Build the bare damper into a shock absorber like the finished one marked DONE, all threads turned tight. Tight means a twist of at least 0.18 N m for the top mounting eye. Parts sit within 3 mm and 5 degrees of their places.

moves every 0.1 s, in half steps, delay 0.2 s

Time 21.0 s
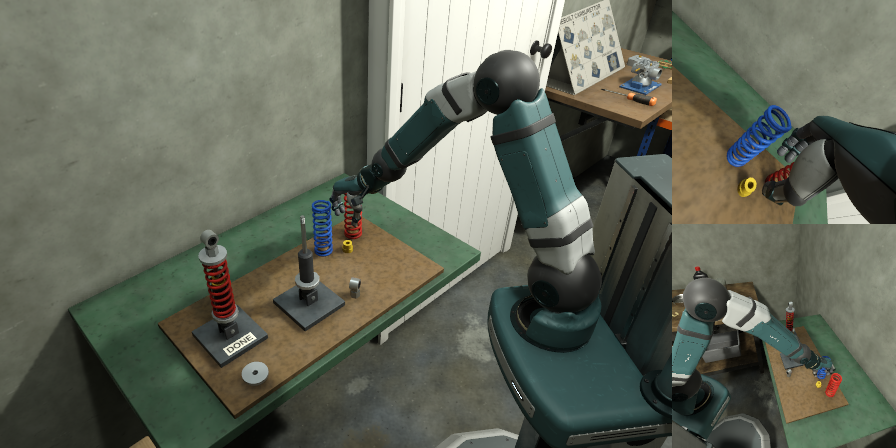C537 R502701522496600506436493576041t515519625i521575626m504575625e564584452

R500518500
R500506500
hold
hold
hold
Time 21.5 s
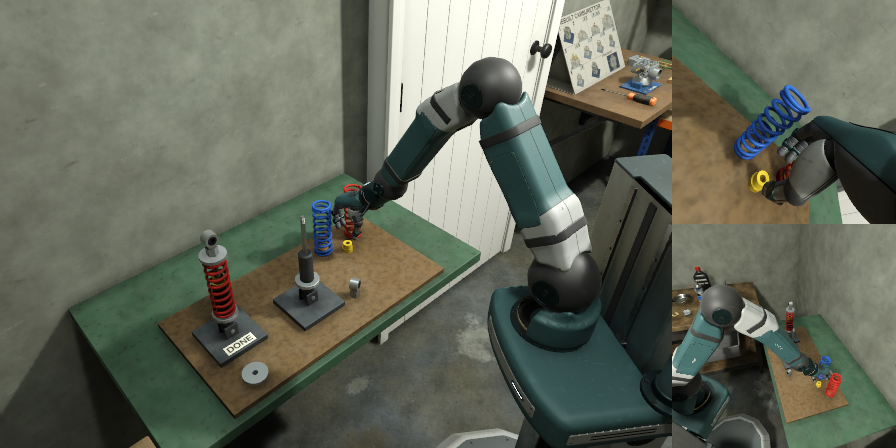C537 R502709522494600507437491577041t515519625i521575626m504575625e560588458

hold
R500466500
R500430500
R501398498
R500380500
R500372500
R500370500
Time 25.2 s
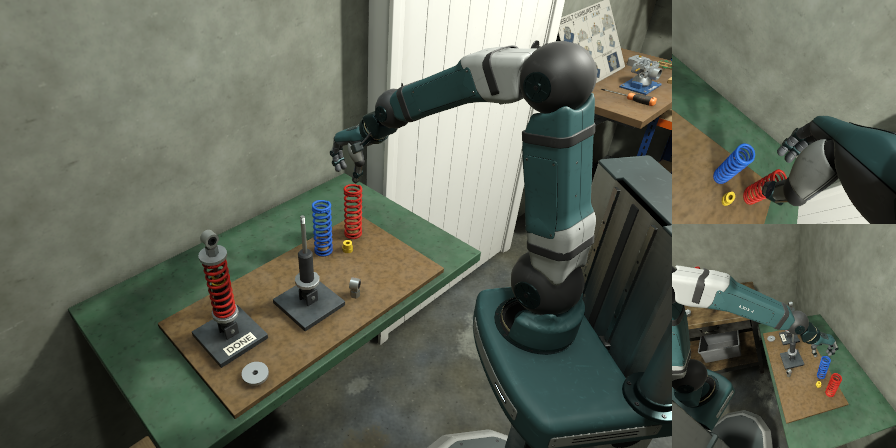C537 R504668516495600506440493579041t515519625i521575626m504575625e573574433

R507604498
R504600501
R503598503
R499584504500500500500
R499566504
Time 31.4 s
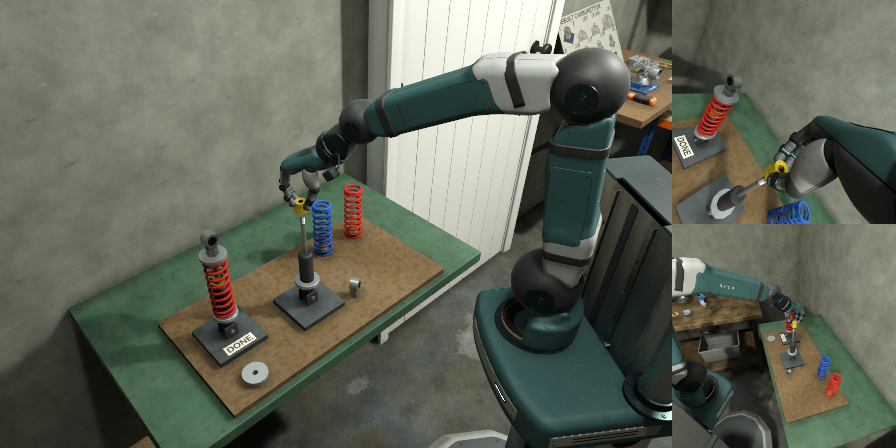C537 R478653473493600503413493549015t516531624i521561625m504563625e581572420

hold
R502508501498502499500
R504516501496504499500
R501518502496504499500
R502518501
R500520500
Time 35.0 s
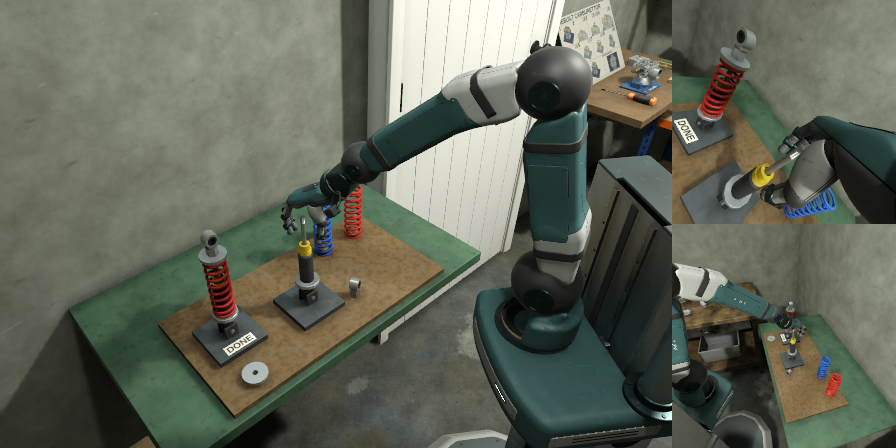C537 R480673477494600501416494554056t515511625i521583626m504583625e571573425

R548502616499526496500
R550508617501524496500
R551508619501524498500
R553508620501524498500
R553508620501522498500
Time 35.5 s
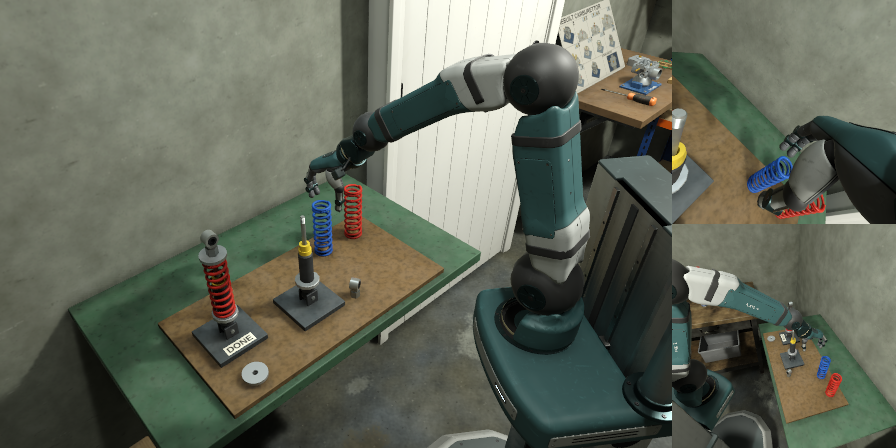C537 R493672509497600501433498574064t515507624i521586625m504586625e568575435

R552514617499520498500
R547522610499518498500
R535536580501514498500
R523544545
R511532520
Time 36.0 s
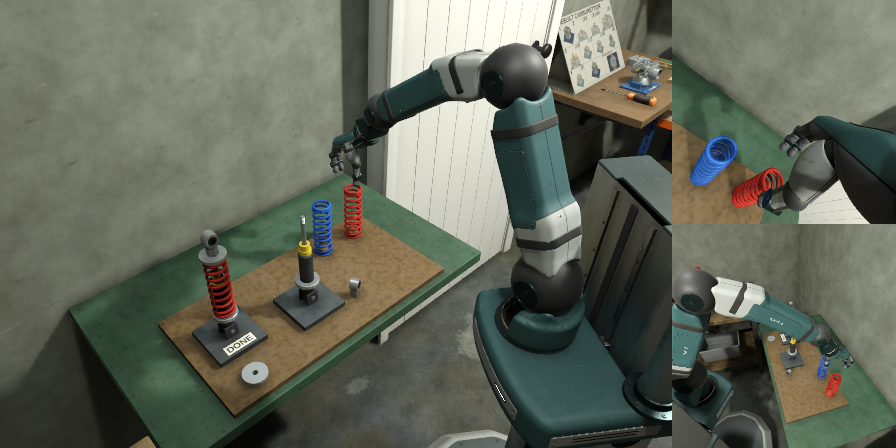C537 R504677537500600499447500585064t515507624i521586625m504586625e564581450

R507516506
R504508501500500500500
hold
hold
hold
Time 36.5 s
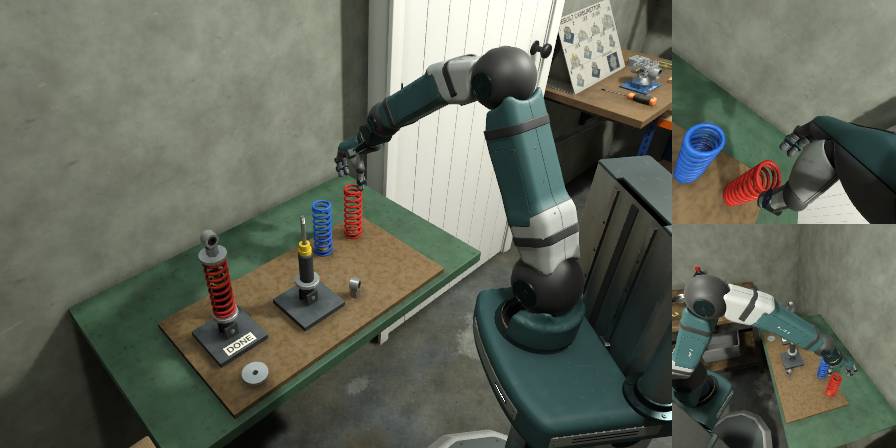C537 R506682539500600500448500585064t515507624i521586625m504586625e563582453

hold
R500516500t500506500i500495500m500495500
R500532500
R499536502t500506500i500495500m500495500
R500534500t500504500i500495500m500495500
R502534501t500504500i500495500m500495500
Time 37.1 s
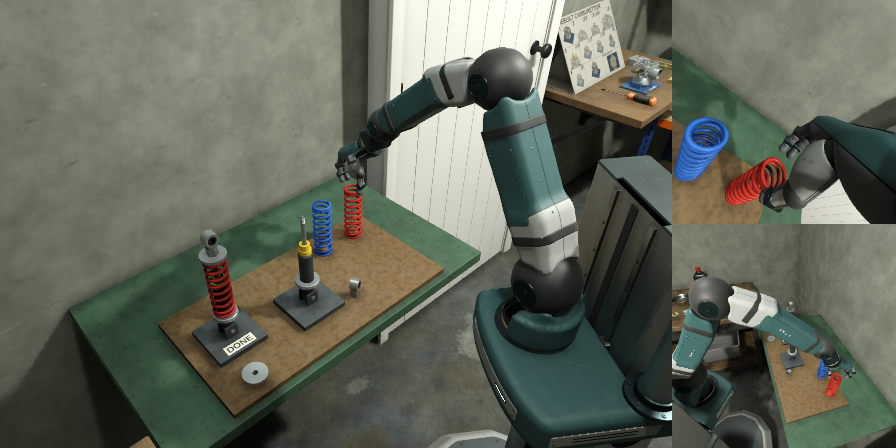C537 R505687540500600500448500585053t515513624i521581625m504581625e562584455

R500528500t500504500i500495500m500495500
R500516500t500499500i500495500m500495500
Ri500495500m500495500
R500500500i500495500m500495500
Ri500495500m500501500
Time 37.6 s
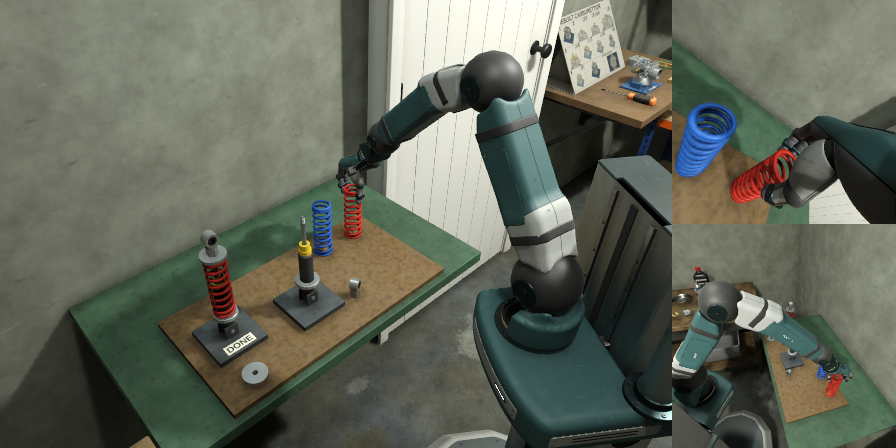C537 R506693540500600500448500585045t515515624i521574625m504575625e560586458

Rt500502500i500499500m500499500
Rt501510499i500496499m500498499
Rt501518497i499491497m500494498
Rt501522496i499486496m500493498
Rm500493498
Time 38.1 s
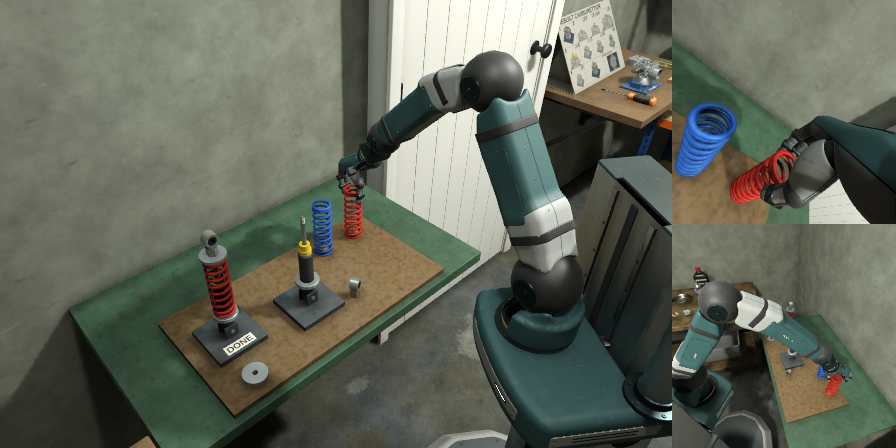C537 R506693540500600500448500585042t515515624i521572625m504573625e560586458

Rt501521496i499485497m501491498
R500496500
R500478500
R500456500
R501432498
R498412493
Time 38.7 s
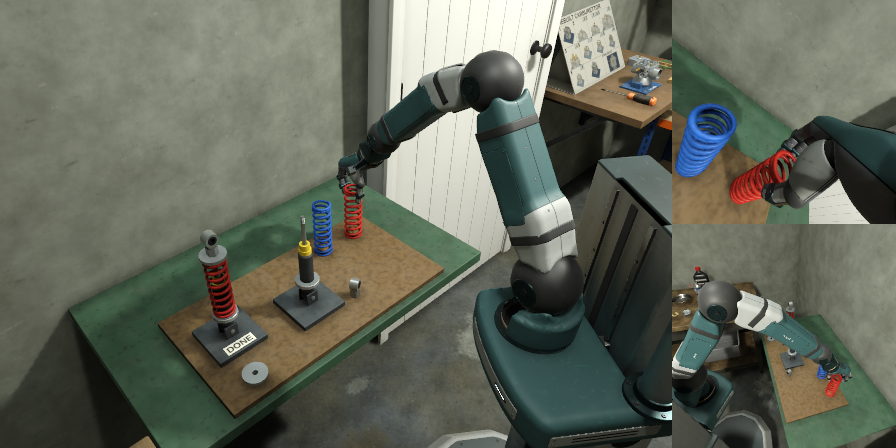C537 R505690540500600500448500585040t515516624i521570625m504572625e561584456

R494396484500498500500
R489388472500496500500
R482390458500492500500
R477394446500490500500
R471406432498488499500
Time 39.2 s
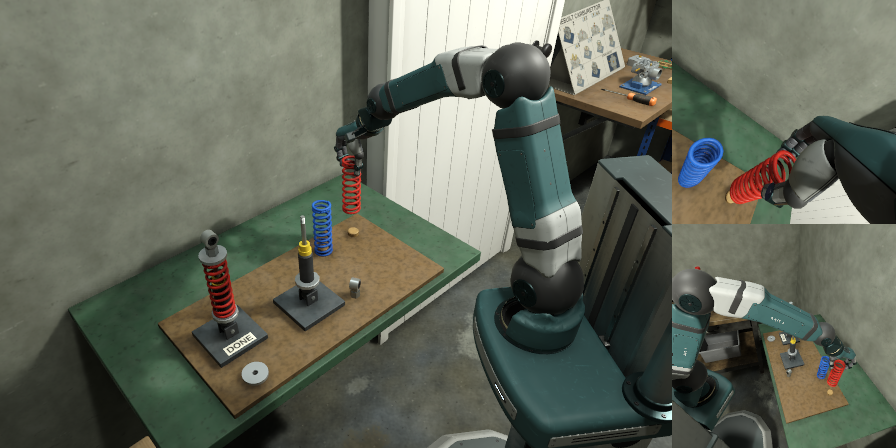C537 R504664535500600500446500584040t515516624i521570626m504572625e568577443

R467416421498484499500
R461426413500482500500
R457434406500480500500
R456442401498480499500
R456446399498478499500
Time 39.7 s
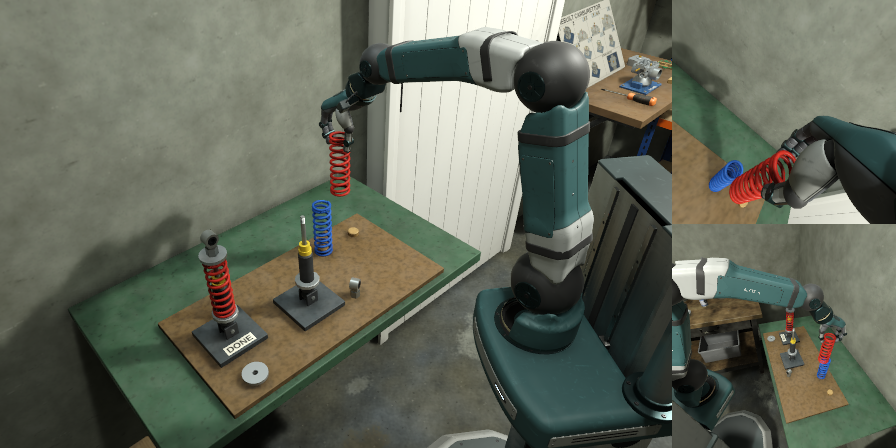C537 R496643517500600501436500577040t515516624i521570626m504572625e574573431

R455446399500478500500
R453446398500476500500
R453448396498476499500
R456458401498478499500
R465486422499482502500
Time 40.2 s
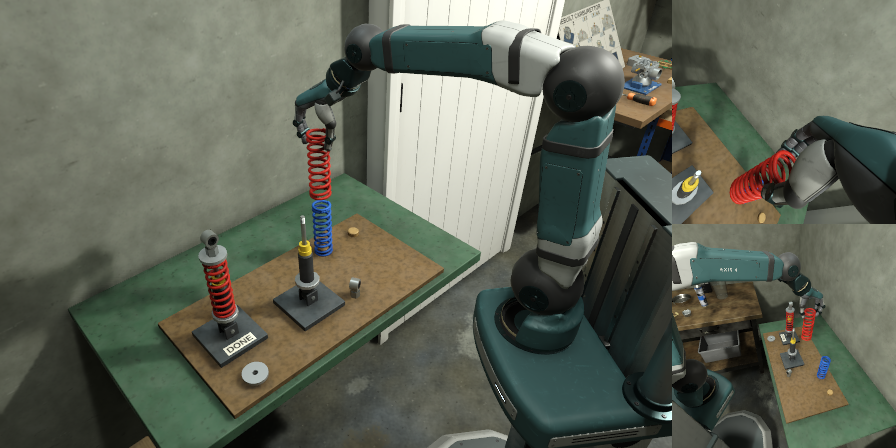C537 R484626488500600501420500559040t515516624i521570626m504572625e581572420

R476514450499488502500
R486522474
R492514490498498499500
hold
R499500498
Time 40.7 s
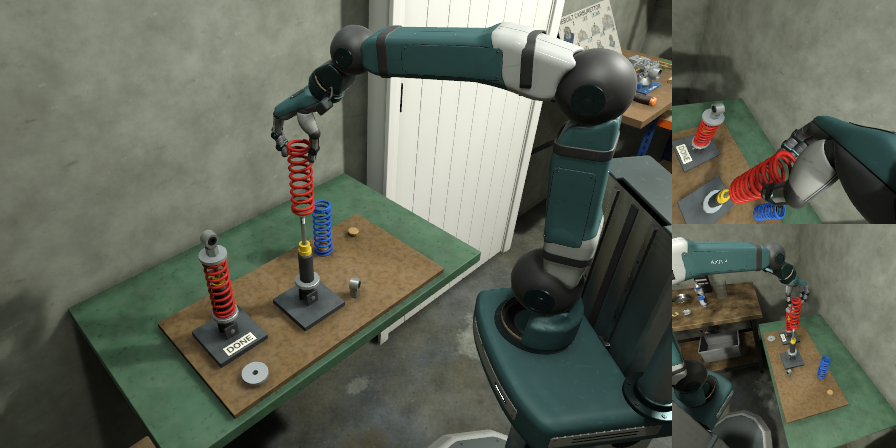C537 R478626474500600500413500550040t515516624i521570626m504572625e582572419

hold
hold
hold
R500526500500498500500
R500556500502498501500
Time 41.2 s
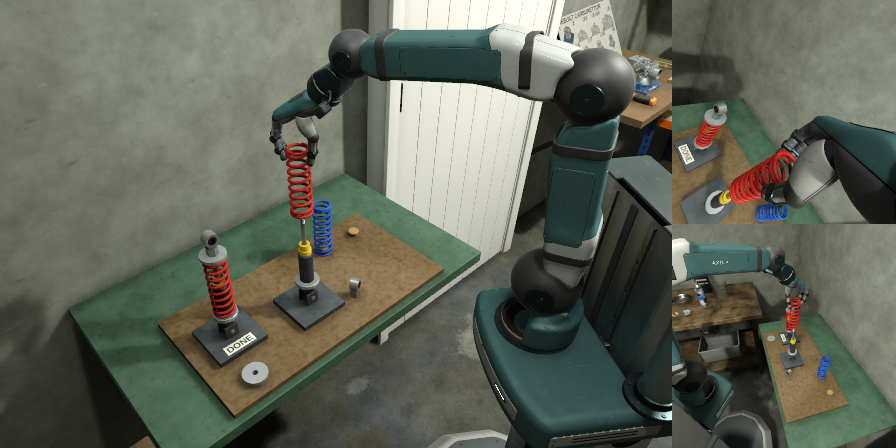C537 R478626474500600500413500550040t515516624i521570626m504572625e582572419

R500572500502498501500
R500576500502498499500
R500570500
R500562500
R500552500500500500500
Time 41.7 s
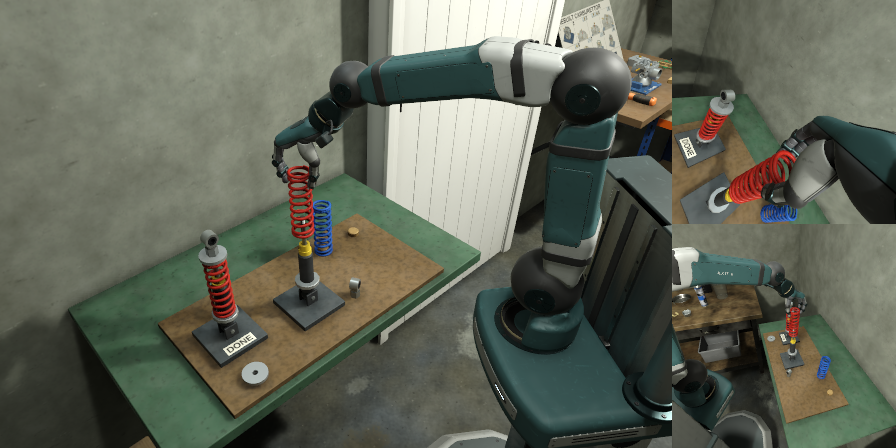C537 R478643474500600501412500548040t515516624i521570626m504572625e580572420

R500544500
R500546500
R502552501
R502562501
R500568500
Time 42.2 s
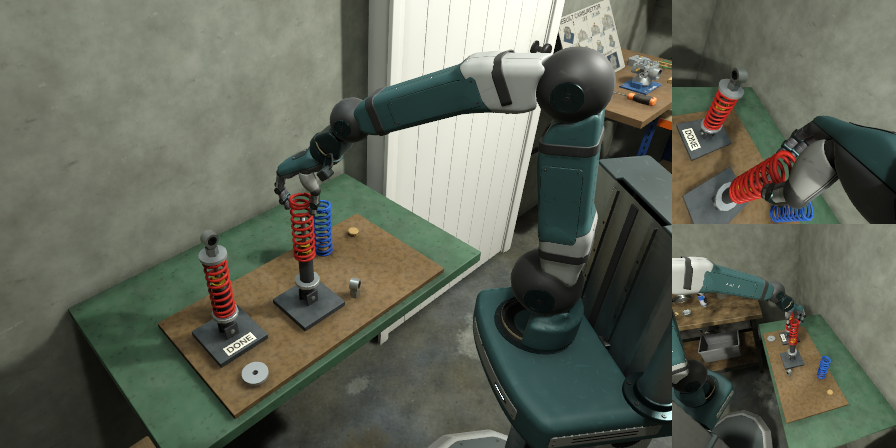C537 R478658474500600501412500548040t515516624i521570626m504572625e575572423

R500558500
R500540500
R502520501
R502510499
hold
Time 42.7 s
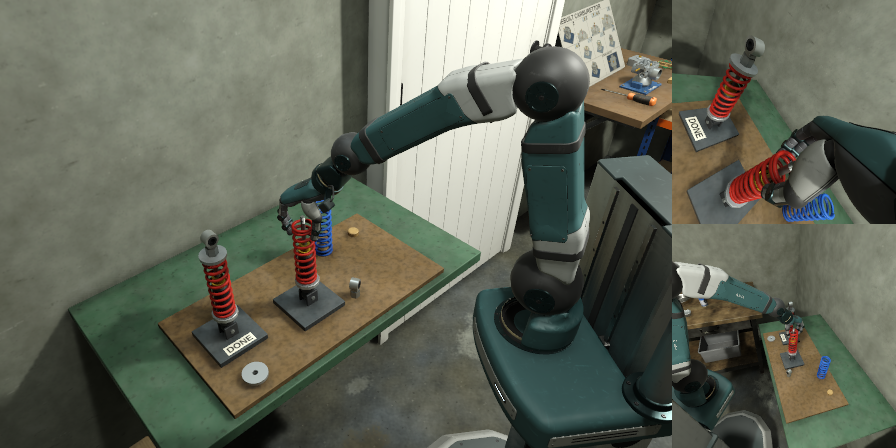C537 R477672474500600501412499548040t515516624i521570625m504571625e570573426

hold
hold
R502490499
R502472499
R500456500
R500450500
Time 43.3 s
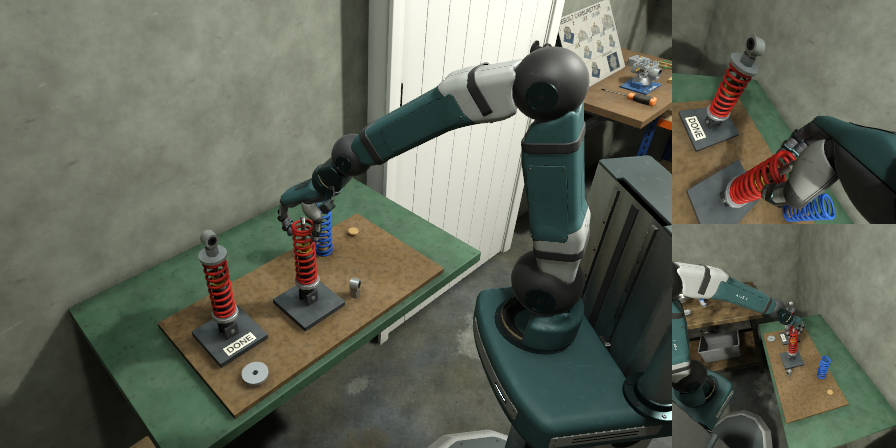C537 R478672474501600501412500548040t515516624i521570626m504572625e570573425

R500450500
R500452500
R500450500
R500452500
R500452500
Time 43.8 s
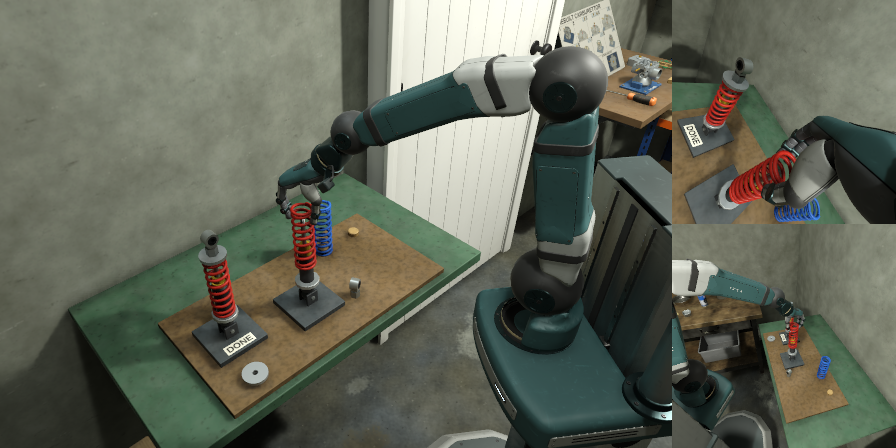C537 R478658474500600501412500548040t515516624i521570626m504572625e576572422

R500454500
R500454500
R500452500
R502452501
R502452501
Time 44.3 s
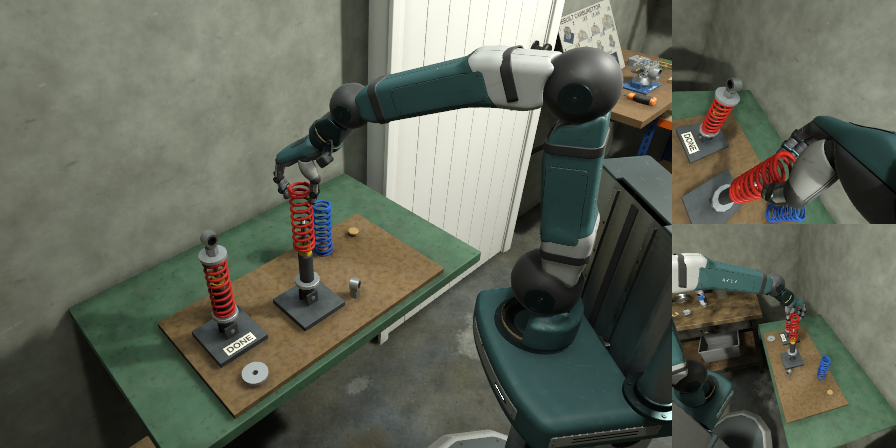C537 R478647474500600501412500548040t515516624i521570626m504572625e579572421

R500454500
R500454500
R500454500
R500458500
R500470500
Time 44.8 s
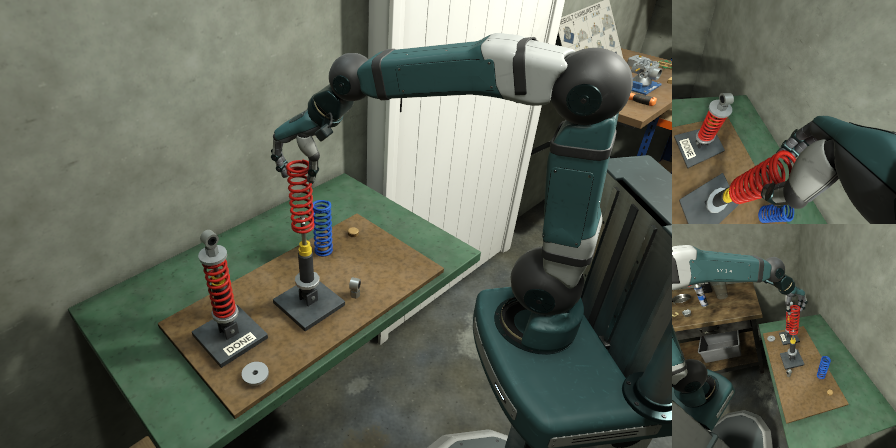C537 R478635474500600501412500548040t515516624i521570626m504572625e581572419

R499484502
hold
R500498500
hold
hold
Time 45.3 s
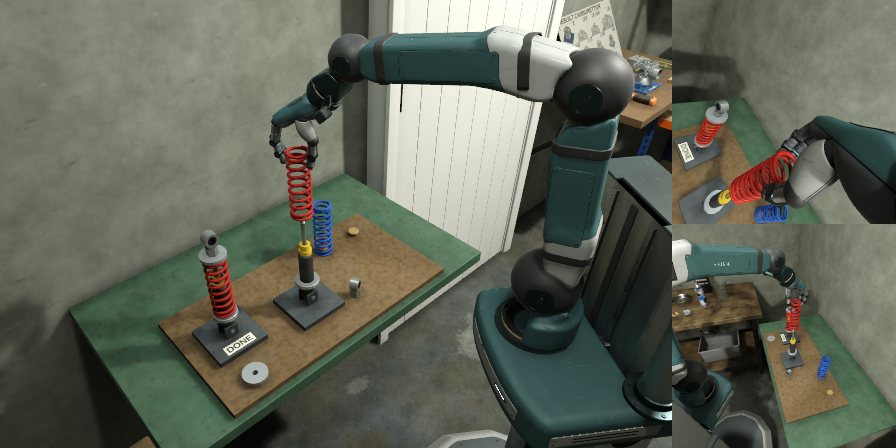C537 R478628474500600501412500548040t515516624i521570626m504572625e582572419

hold
R502528501
R502560501
R500576500t501522496i500487497m499492498
R501578498
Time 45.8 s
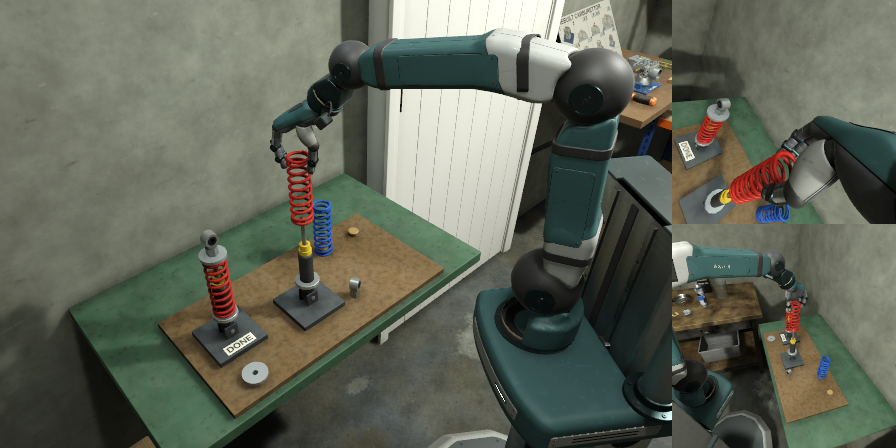C537 R478635474500600501412500548040t515516624i521570626m504572625e581572419

R501566498
R500554500
R502550501
R502552501
R500566500
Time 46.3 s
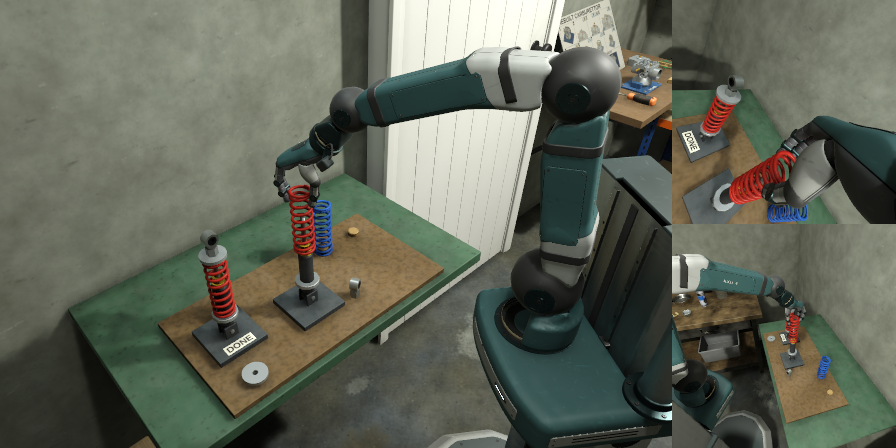C537 R478652474500600501412500548040t515516624i521570626m503572626e578572421

R500576500
R500566500
R500546500
R502524501
R502508501
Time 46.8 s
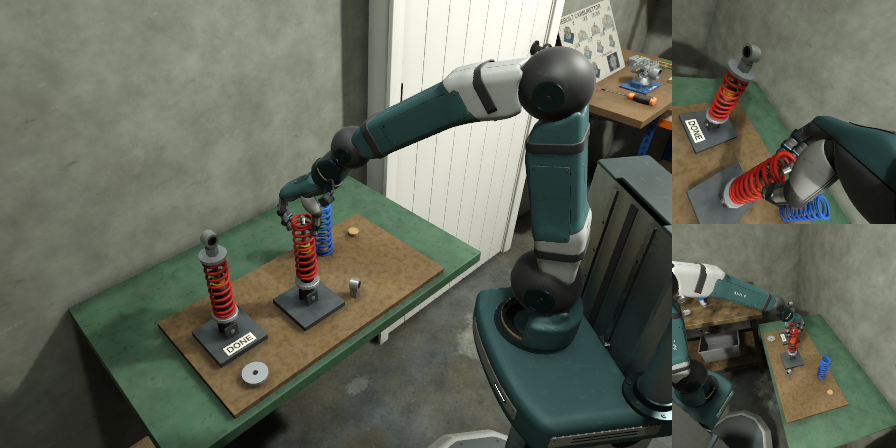C537 R478671474500600501412500548040t515516624i521570626m503572626e571573425

hold
R500498500
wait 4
R500496500502498501500
R501498498502496499500
hold
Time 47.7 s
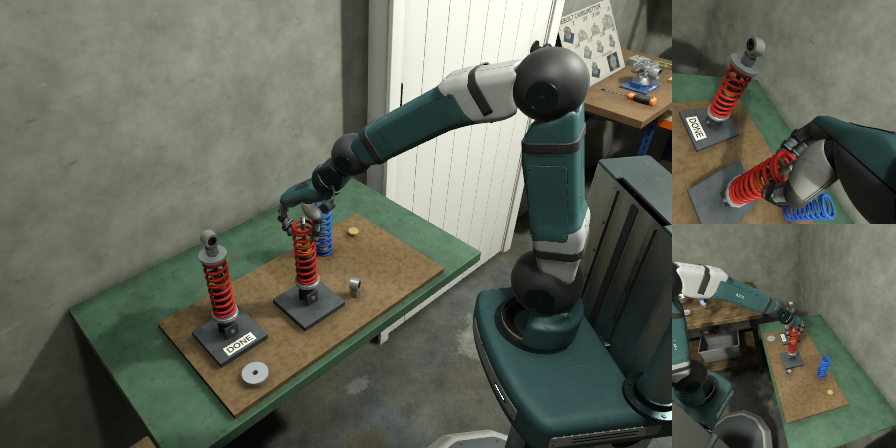C537 R478672474500600501412500548040t515516624i521570626m503572626e570573425

R500500500
hold
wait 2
R500500500t500511499i500493499m501496499
Rt501500500i500499500m500499500
Rt500498500i500502500m500502500
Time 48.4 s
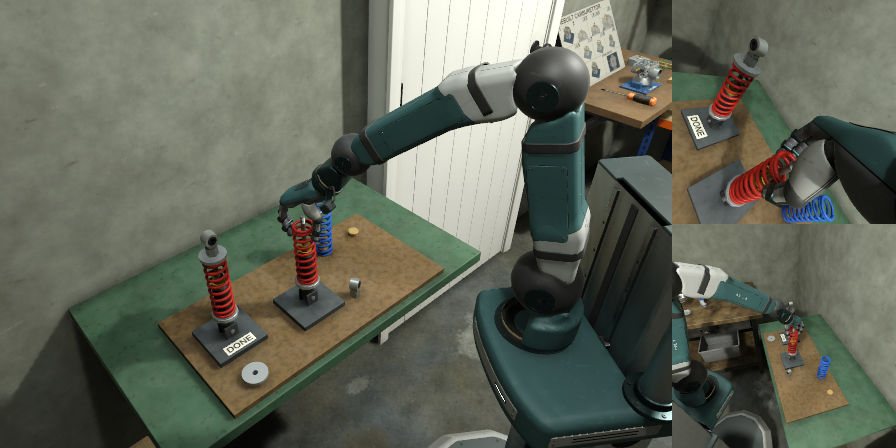C537 R478672474501600502411500546040t515516624i522570626m503572626e570573426

Rt500497500i500505500m500504500
Rt500493500i500512500m500511500
Rm501509500
Rt500498500i499506500
Rt500503500m501501500
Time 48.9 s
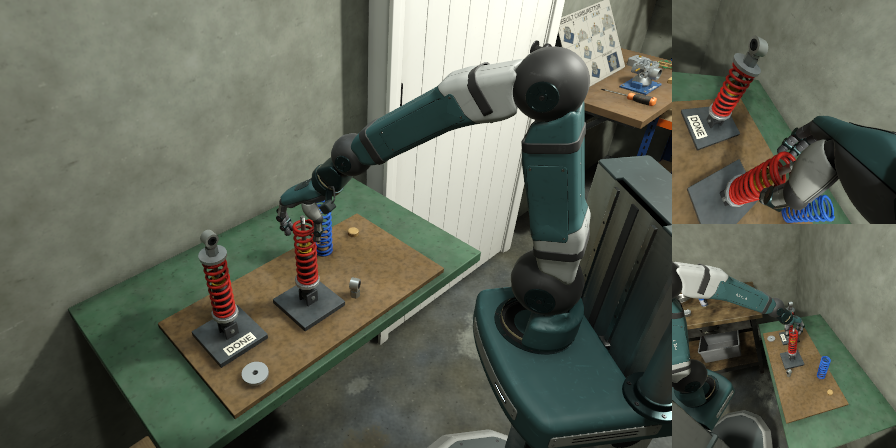C537 R478672473501600502411500546054t515510625i522579626m503580626e570573426

hold
hold
R498470493502498501500t500493500i500508500m500508500
R489444478499494502500
R474446441500486500500m500506499
R454462409498478499500
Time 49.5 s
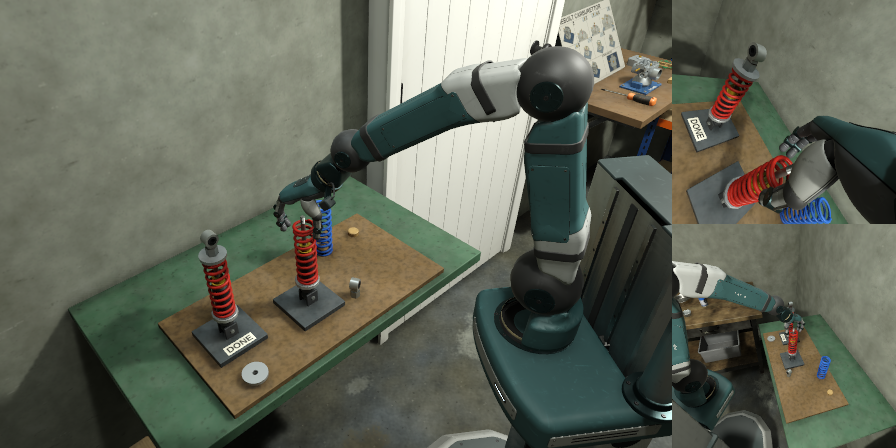C537 R477666471500600503410499544067t515506625i521588626m504588626e573573424

R444480392498474499500
R442494385498472499500
R442512383499472502500
R445534388498474501500
R452566402498480499500
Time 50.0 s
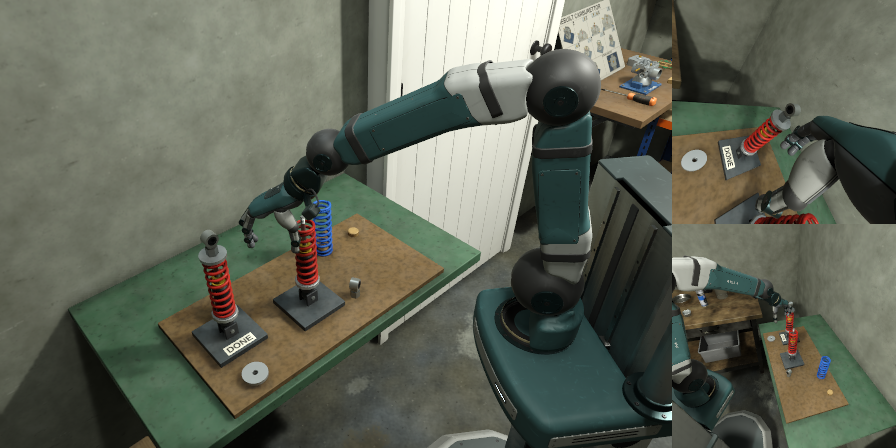C537 R464661448500600502403500524071t515504625i521590626m504590625e572573421

R461592421498484499500
R472610441498488501500
R481620456498492501500
R489626470
R494624484
